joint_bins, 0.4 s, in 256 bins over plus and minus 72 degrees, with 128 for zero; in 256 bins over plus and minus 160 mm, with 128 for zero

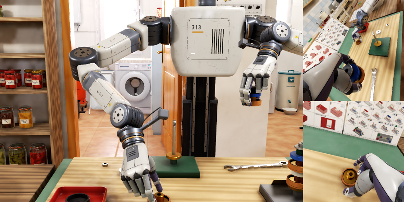R joints 64 43 -91 79 48 -28 73, 658 -180 36, 4 42 -91, 99 -10 0, 51, tips 15 1 125, 15 92 126, 6 43 74, -10 40 66, -21 39 60. L joints 59 53 -60 138 58 -77 38, 408 106 235, 0 0 -100, -76 65 0, 51, tips 16 -13 124, 24 -79 126, 6 -79 126, -10 -43 56, -22 -42 51. Torso joints 730. Base. Camera 1378 -158 423, -98 -5 -20, -5 100 0

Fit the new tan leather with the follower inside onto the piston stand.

127 126 128 126 127 128 128 134 128 130 128 128 126 128 128 128 128 128 128 128 128 128 128 128 128 128 128 128 128 128 97 128 128 128 128 128 128 128 128 128 128 128 128 128 128 128 128 128 128 128
